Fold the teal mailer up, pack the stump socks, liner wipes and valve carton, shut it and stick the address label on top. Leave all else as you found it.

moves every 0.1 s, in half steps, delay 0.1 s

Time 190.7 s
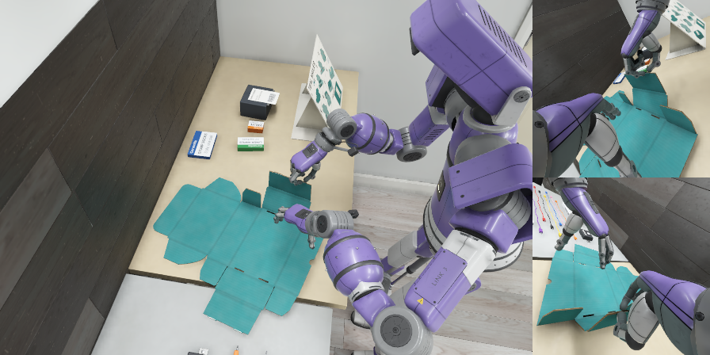C549 R533749454492600496410491458000t517536606i519557608m507543569r490541562e621738485 L528752412494600508564510424096t515512623i521394624m504394625r487393622e568698318

Rt500496501i499505500m499500505r500500504
Rm499500502r500500504
Rm500500502
R502504500m500500502 L500502498
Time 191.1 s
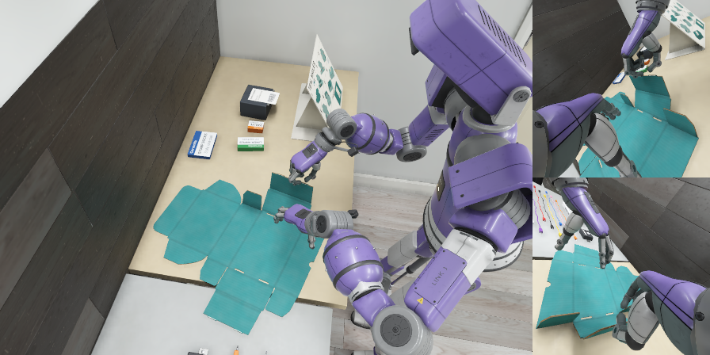C549 R533749454492600496410491458005t517533606i518561608m506544573r490540566e621738485 L528752412494600508564510424096t515512623i521394624m504394625r487393622e568699318

R502504498
Rm500500501
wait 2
Rt500499501i500501502
Rt501492509i498510511m500498509r500499505
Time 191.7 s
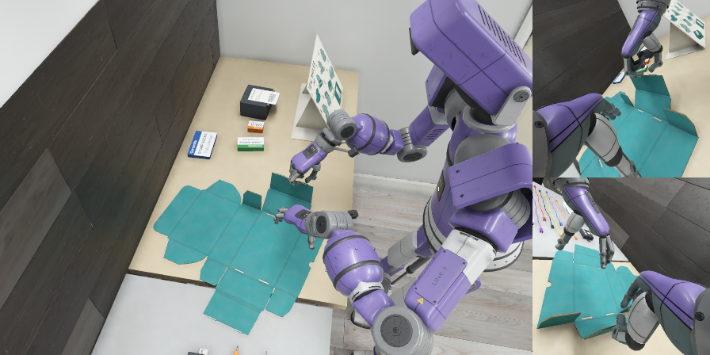C549 R534750454492600496410491458006t517532607i518562609m506543574r490540566e621738485 L528752412494600508564510424096t515512623i521394624m504394625r487393622e568698318

Rt501481516i498525517m498511532r499502526
Rt499464515i501536512m497540547r498529550
Rt498466507i503529504m498560537r497557548
Ri505515499m500550516r499556526
